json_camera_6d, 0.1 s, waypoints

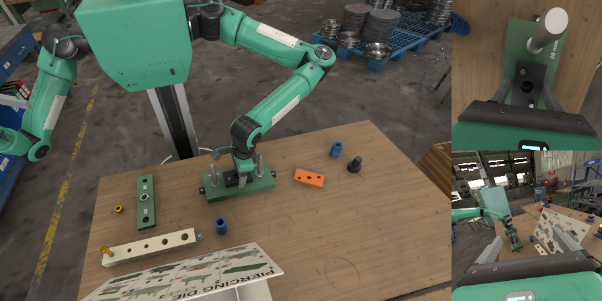R -470 -61 480, 98 19 -5, -17 73 -66, 110. L 45 90 797, -6 69 72, -22 -71 67, 66. Base. Camera 697, -8 -67 -74
{"right": {"position": [-0.470, -0.061, 0.480], "rotation": [0.087, -0.658, -0.748, -0.172, 0.729, -0.662], "gripper": 0.110}, "left": {"position": [0.045, 0.090, 0.797], "rotation": [-0.974, 0.114, -0.194, -0.216, -0.714, 0.666], "gripper": 0.066}, "base": [0.000, 0.000, 0.000]}

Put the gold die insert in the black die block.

{"right": {"position": [-0.470, -0.061, 0.480], "rotation": [0.087, -0.659, -0.747, -0.173, 0.728, -0.663], "gripper": 0.110}, "left": {"position": [0.044, 0.088, 0.796], "rotation": [-0.974, 0.122, -0.188, -0.218, -0.713, 0.666], "gripper": 0.069}, "base": [0.000, 0.000, 0.000]}
